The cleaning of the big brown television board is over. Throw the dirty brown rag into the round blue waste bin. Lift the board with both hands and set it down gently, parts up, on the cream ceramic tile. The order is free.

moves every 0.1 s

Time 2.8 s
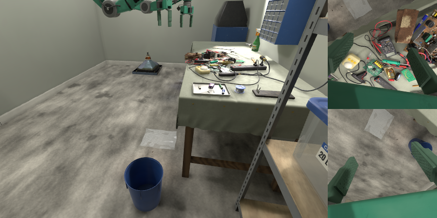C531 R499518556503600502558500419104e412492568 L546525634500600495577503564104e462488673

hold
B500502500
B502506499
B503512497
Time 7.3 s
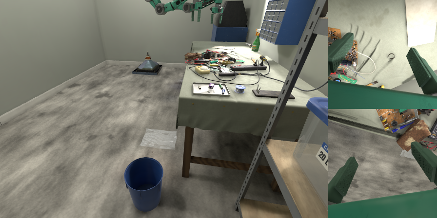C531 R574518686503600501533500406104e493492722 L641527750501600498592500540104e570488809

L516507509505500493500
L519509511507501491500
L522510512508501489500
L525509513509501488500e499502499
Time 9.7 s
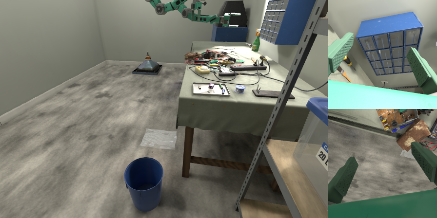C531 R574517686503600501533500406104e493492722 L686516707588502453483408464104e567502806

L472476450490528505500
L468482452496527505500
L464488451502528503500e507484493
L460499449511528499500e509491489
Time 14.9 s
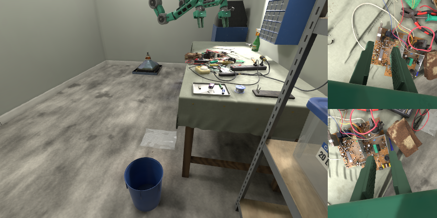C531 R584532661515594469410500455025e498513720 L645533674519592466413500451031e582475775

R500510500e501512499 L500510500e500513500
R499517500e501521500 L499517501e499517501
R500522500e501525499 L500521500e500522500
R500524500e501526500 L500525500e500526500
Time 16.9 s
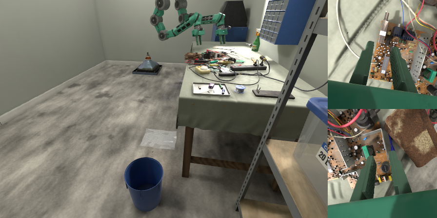C531 R584570661515594469411500455025e498551720 L645570674519592466413500451031e582513775

hold
R500504500 L501503499
R500510500 L502509497
R500520500 L503519494500501500500
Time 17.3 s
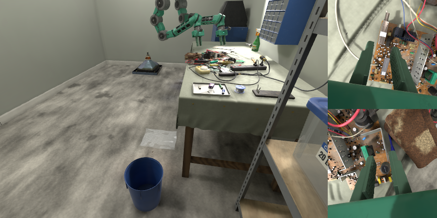C531 R584573661515594469411500455025e498551720 L646573673519592466413500452031e583513775

R501530499e496502502 L504528490e506506491
R501534497500501500500e495500502 L506532489e507507489
R502530494 L506529489
R503525494 L505524490
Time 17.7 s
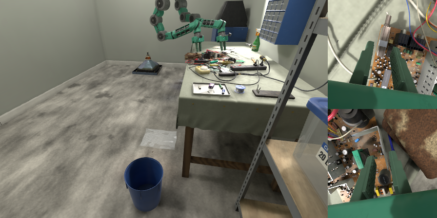C531 R585585660514594469410500456025e495552721 L648584669518592466412500452031e586515770

R504520494 L504519492
R503516495e500501500 L503515494e504501493
R502514495e500499500 L503514495e504502494
R501510497 L502510497
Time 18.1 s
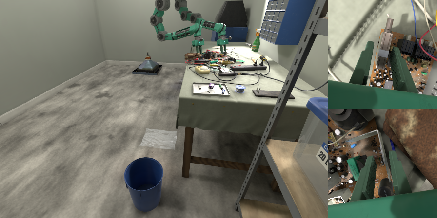C531 R586593657515594469410500456025e495553721 L649592666518592466412500452031e588514766

L501503498
hold
hold
R499501500500500500475 L500501500500500500469
hold
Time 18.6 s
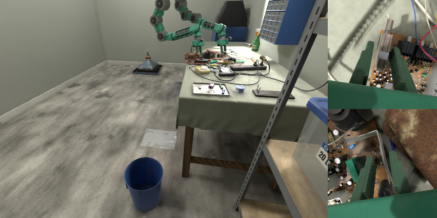C531 R586593657515594469410500456025e495553721 L649593666518592466412500452031e588514766

R500500500
hold
hold
hold
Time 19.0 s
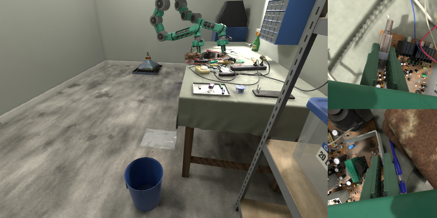C531 R586593657515594469410500456007e495553721 L650593666519592466412500452014e588514766

hold
hold
hold
hold
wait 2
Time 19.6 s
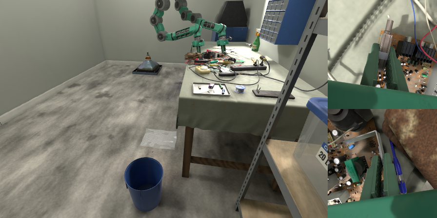C531 R586593657515594469410500456007e495553721 L650593666519592466412500452014e588514766

R501494500 L499494500
R501488500 L500488500
R502479500 L501479499
R504473499 L502472499
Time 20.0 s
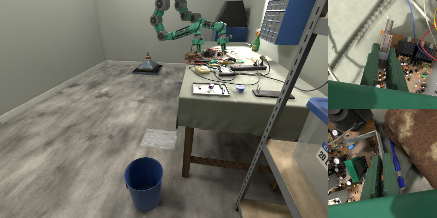C531 R586588657515594469410500456007e496552721 L650587666519592466412500452014e588514766

R506466501 L504465501
R507462504500499500500 L506462505
R513464510500497500500 L510464516500498500500
R519471515500494500500 L515471528500495500500
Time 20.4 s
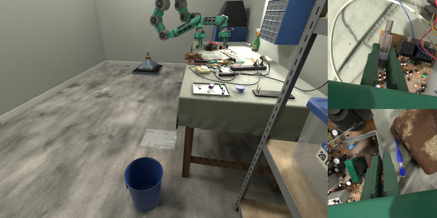C531 R590574660516594470412500453007e500550719 L653573671520592467414500449014e587512770

R523478521500492500500 L519479538500493501500
R526483525500491500500 L521483544500492500500
R528485527499491500500 L522485546500492500500
R528486527500491500500 L521486546500492500500
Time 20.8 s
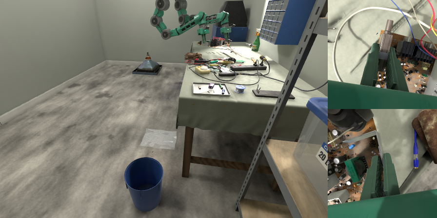C531 R599568670519594472417500444007e506548717 L661567688524592469420500440014e586517781

R528487527500491500500 L521488546500491500500
R529489527500491500500 L521489545500491500500
R529491528500491500500 L521491546500491500500
R530492528500490500500 L521492547500491500500
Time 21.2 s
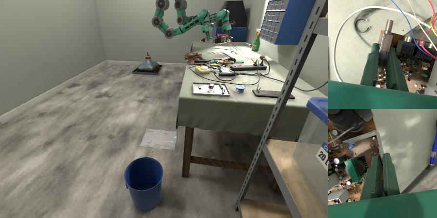C531 R612563683523594475427500432007e513546717 L671563710528592473430500428014e586521790

R530494529500490500500 L520494547500491500500
R530495529500491500500 L520496546500491500500
R530497530500491500500 L520498545500492500500
R531498530500490500500 L520499546500492500500
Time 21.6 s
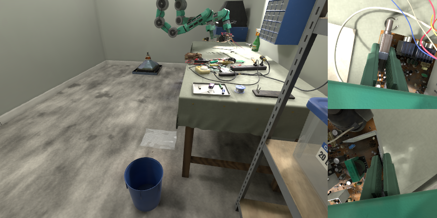C531 R625562696526594479437500422007e522543718 L679562730531592477441500420014e585523799

R531498530500490500500 L519499546500491500500
R532498530500490500500 L519499546500491500500
R532499531500491499500 L519499545500492500500
R532498531500491499500 L519499545500492500500
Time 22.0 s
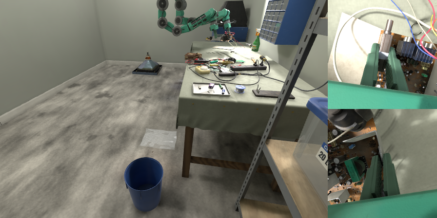C531 R637562707529594482447500415006e532540720 L686562748534592481451500413014e585525806

R532498531500491500500 L518498545500491500500
R532498531499490500500 L517499545500491500500
R532499532500490499500 L517499545500491500500
R531499533500491499500 L517499544500492500500
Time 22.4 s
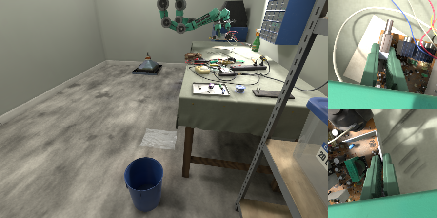C531 R650562720531594486459500409006e542535724 L694562768536592486463500407014e586525811

R532498533500491500500 L516499543500492500500
R533497533499490500500 L516498543500491500500
R533497533500490499500 L517498543500491500500
R531498533500491499500 L516499541500492500500
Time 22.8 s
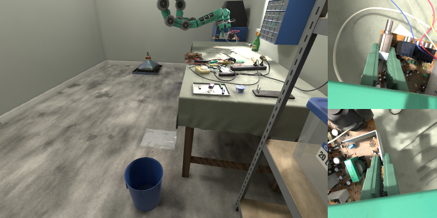C531 R666562736532594491473500404006e553528728 L702562789538592491477500403014e588525816

R528499530500492499500 L513500537500492500500
R524498526500493499500 L511499531500493500500
R518498519500495499500 L508499522500495500500
R512498513500496499500 L506499514500497500500
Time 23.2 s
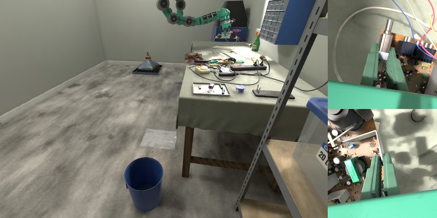C531 R674562745533594494481500402006e561519732 L705562801538592495486500401014e590524819

R506498506 L503499506
R503498502
hold
hold
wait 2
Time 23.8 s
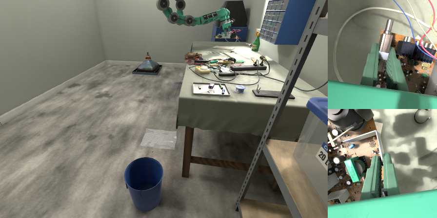C531 R675562746533594495483501401006e563518733 L706561803539592495487500401014e590524820

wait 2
R501505500 L501506498
R501512500 L501514498
R500522500 L500523498
R500527500 L500529498
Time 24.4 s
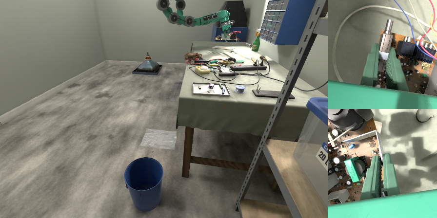C531 R676567746533594495483501402006e562519733 L706567803539592495487500401014e590526820

R500533500 L500534498
R501533500 L500534498
R501530500 L500532498
R501526500 L500528498499500500500
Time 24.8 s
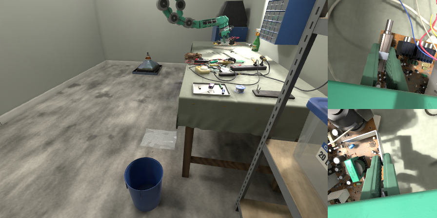C531 R675582746533594495483501402006e561523733 L706581803539592495487501401014e588530820

R501519500 L500521498
R501513500 L501514498
R501509500 L501510498
R502506500 L501507498
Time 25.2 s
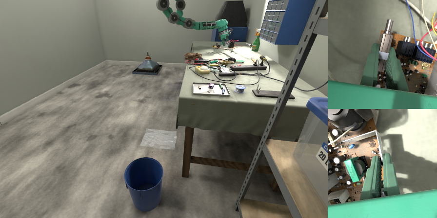C531 R675589746534594495483501402006e561524733 L706588803539592495487500401014e588532820

R501506500 L501507498
R501505500 L501506498
R501503500 L500504498
hold
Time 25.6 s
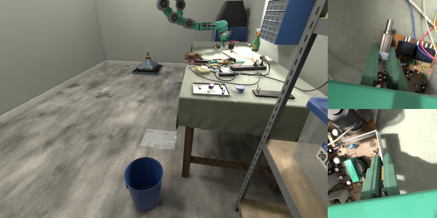C531 R676592746534594495483501401006e562524733 L706591803539592495487500401014e588533820

hold
R501499500499500500500
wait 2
R501500500500500500518 L500500497500501500517
hold
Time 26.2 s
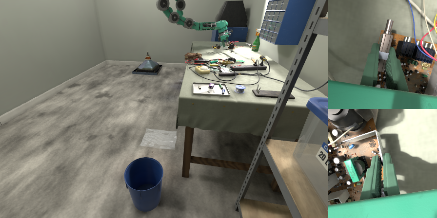C531 R676592746533594495483501402006e562524733 L706591803539592496487501401014e588533820

hold
hold
hold
hold
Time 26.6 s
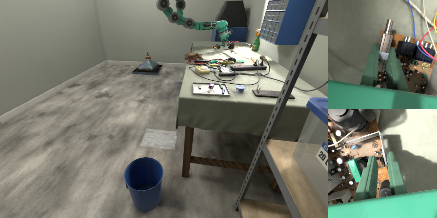C531 R676591747534594495483501401023e562523733 L706591803539592495487500401014e588533820

hold
hold
hold
hold
R499500500 L500500501
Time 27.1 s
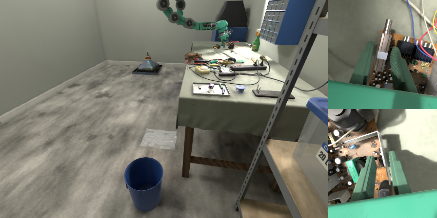C531 R676591747533594494483500401025e562523733 L706591803539592495487500401031e588533820

R498496500 L497493501
R496491500 L493484501
R494486501 L489476500
R493482501 L486471499e489500501
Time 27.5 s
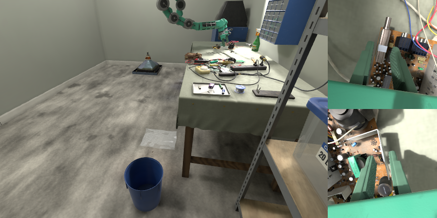C531 R674588747534594495483500401025e560525733 L703585803539592495487500401031e585532820

R493478501 L481469492499504499500
R492477500 L477470483498508498500
R491476498 L472471475498511497500
R492475495 L469474471498512496500
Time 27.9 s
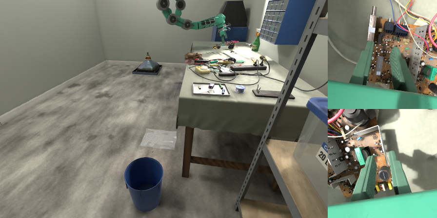C531 R671578747534594495483500401025e557527732 L694572797541590489477499403031e576533821

R493471492500500501500 L466479467498513496500
R492470489 L465485465497514496500
R490472485500499502500 L464492463497514496500
R488475482500499502531 L463497462497513496497
